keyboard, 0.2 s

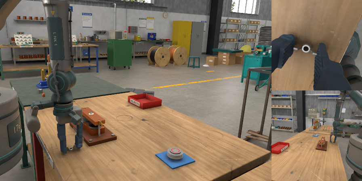R -242 414 753, 0 100 0, -84 0 -54, 37. Base. Camera 432, 1 25 97, 100 -2 0

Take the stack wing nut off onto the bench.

> f2 x15
